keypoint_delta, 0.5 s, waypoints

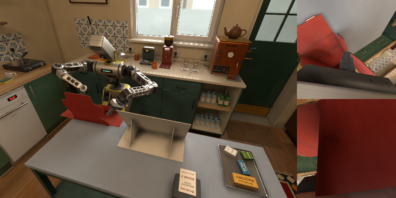R -550 742 908, -17 70 -70, 97 0 -23, 2. L -269 659 817, -67 73 -15, -52 -60 -60, 0. Base. Camera 800, 1 54 84, 100 -3 0

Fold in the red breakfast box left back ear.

R500510503504497497495497499 L473580468486483494486487488 B500500500
